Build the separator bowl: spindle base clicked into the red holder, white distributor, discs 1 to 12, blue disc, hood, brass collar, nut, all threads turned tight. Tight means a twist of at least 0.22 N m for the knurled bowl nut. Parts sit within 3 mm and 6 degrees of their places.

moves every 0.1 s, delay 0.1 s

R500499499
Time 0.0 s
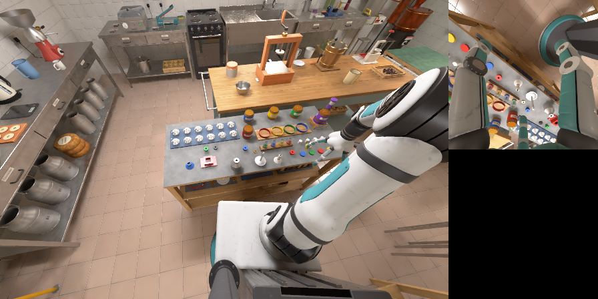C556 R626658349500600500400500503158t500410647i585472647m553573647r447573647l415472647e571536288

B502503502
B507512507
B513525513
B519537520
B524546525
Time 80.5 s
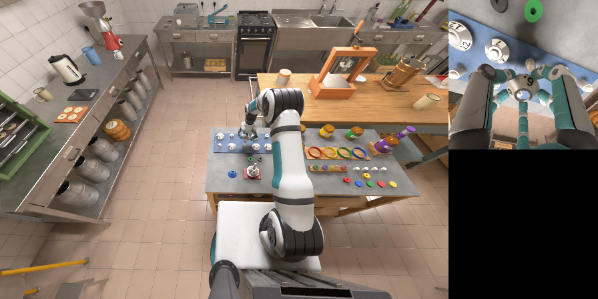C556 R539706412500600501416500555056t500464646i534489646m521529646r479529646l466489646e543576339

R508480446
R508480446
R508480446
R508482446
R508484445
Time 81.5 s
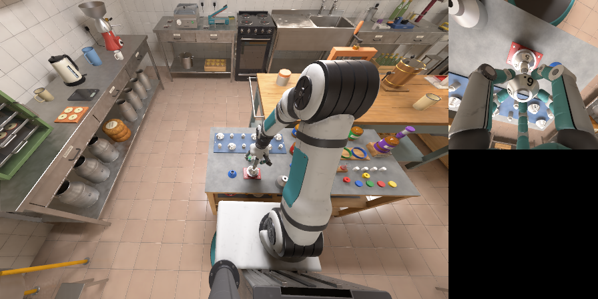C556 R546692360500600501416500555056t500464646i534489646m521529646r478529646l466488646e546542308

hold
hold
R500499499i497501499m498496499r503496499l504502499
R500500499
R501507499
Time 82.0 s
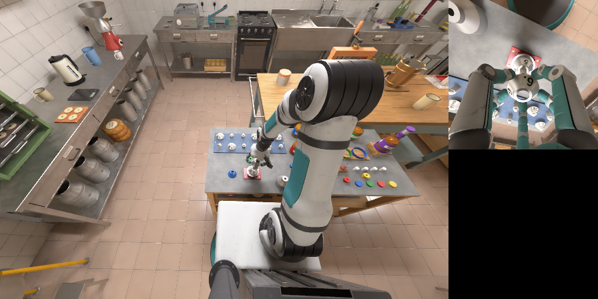C556 R546692357500600500416500555056t500464646i534489646m521529646r478529647l466488646e547541307

R501516499
R501528499
R500537499
R500537499
R501531499t500503499i497500499m498497499r502497499l503502499
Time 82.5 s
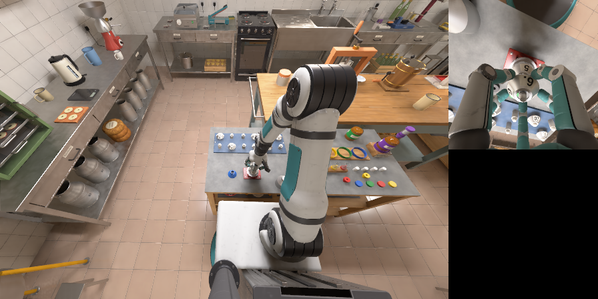C556 R546706357500600500416500555056t500464646i534489646m521529646r478529647l466489646e547548316

R501525499t500501500i499500500m499499500r501499500l501501500
R501521499t500499500i501500500m500501500r499500500l500499500
R501512499r499500500l499499500
R501504499t500499500i501500500m501501500r499501500
Rt500499500i501500500l499500500
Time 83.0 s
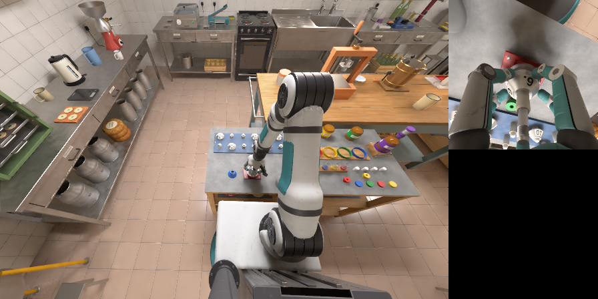C556 R546717357500600500416500555058t500463647i535489646m521530647r477530647l465488647e547557326

Rt500497500i503499500m502502500r499502500l497499500
Rt500496500i503499500m502503500r498503500
Rm502503500r498503500l497499500
R501498500i502499500l498500500
R501492499
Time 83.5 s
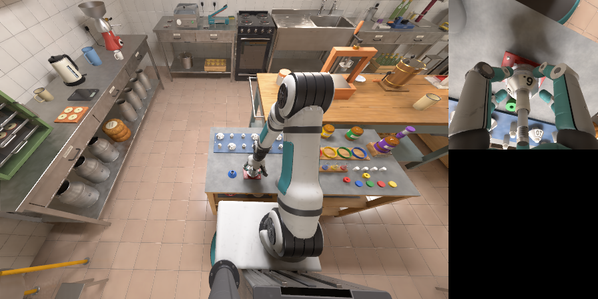C556 R546717357500600500416500555066t500459647i538488646m524533647r475533647l461487647e547557326

R501483499
R500468499
R501455500
R503452506
R505457516
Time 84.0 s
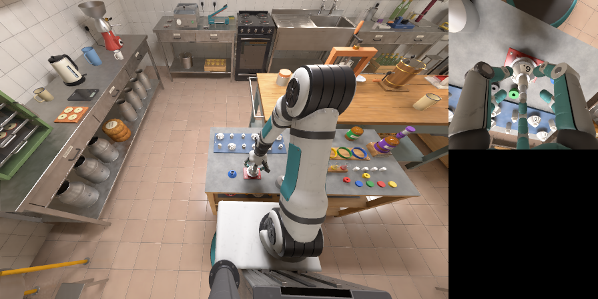C556 R546702358500600500416500555067t500458647i539487646m524534647r475533647l461487647e547548317

R508475532
R511494545
R513508551
R514513552
R513516551
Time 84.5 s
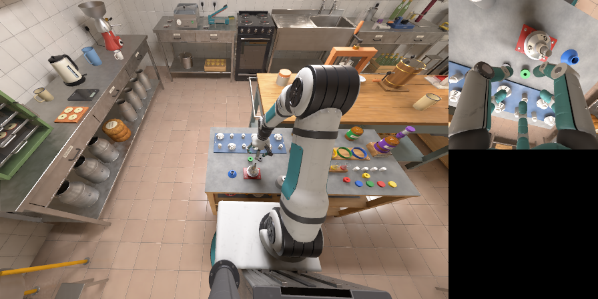C556 R551695378500600499416500555067t500458647i539487646m524534647r475533647l461487647e549548317

R513516549
R513517549
R513519547
R509527536
R506534523
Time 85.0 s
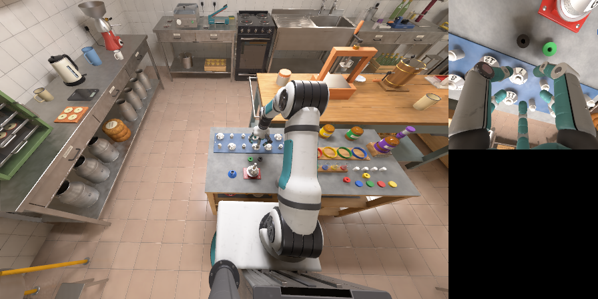C556 R557705404500600499416500555067t500458647i539487646m524534647r475533647l461487647e552566333

R503540510
R502541503
R501534499
R500524498
R500511498
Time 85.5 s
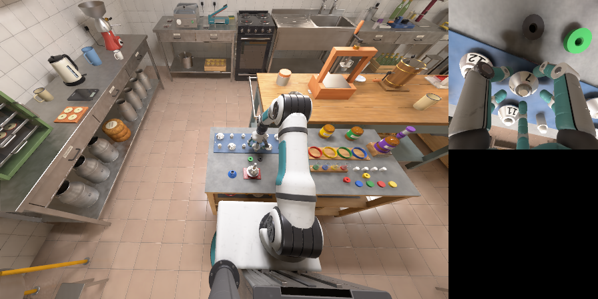C556 R558725409500600499416500555067t500458647i539487646m524534647r475533647l461487647e553584342

R500503499
hold
R501499499
Rt500502500m499499500r502498500l501501500
Rt500505500i496501501m497496500r504496500l505502500
Rt500505500r504495500
Rt500504500i496502500m497496500l505501500
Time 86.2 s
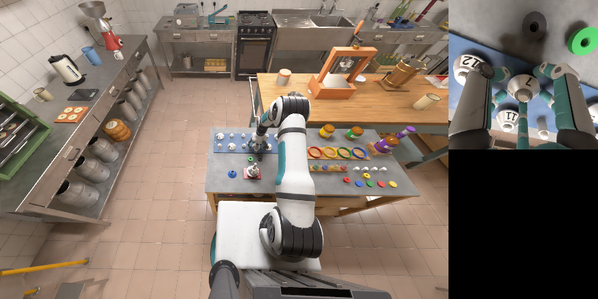C556 R558727409500600500416500555063t500461647i539487646m523532647r476532647l462488647e553586343

Rt500502499i497501499m498498499r502497499l503501499
Rt500504498i495502498m497495498r504495497l505501498
hold
R500493499t500504499r504496498
R500485499r503496499
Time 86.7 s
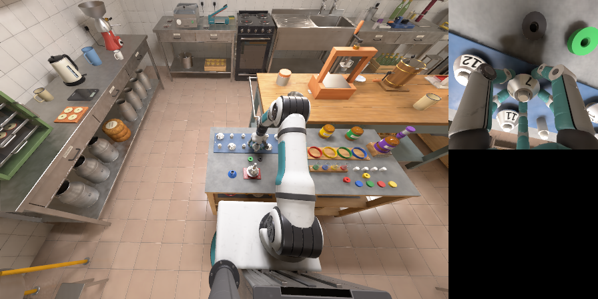C556 R558727409500600500416500555056t500464646i535489646m522529646r479528646l466489646e553586343

R500471496
R499461491
R496460479
R493466466
R491470459
